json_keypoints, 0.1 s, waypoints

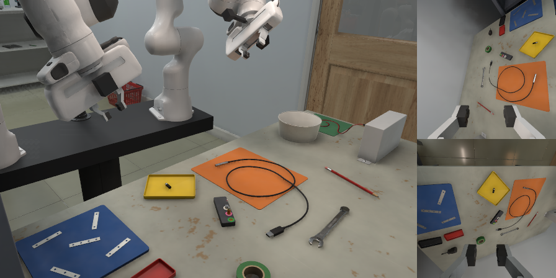R 608 -153 246, 17 37 -91, -11 93 35, 26. L 592 277 332, 65 -56 -52, -71 -20 -67, 46. Camera 1263 -412 499, -71 56 -43, 62 79 2
{"right": {"points": [587.4, -197.3, 355.9, 610.5, -174.9, 237.9, 605.5, -131.8, 254.3]}, "left": {"points": [514.2, 343.6, 394.4, 568.2, 269.8, 310.0, 615.3, 283.2, 354.2]}}

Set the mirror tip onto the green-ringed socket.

{"right": {"points": [596.5, -153.5, 322.8, 627.8, -132.6, 206.5, 598.2, -97.7, 214.0]}, "left": {"points": [503.7, 333.4, 389.7, 570.4, 263.6, 311.1, 614.1, 288.4, 353.9]}}
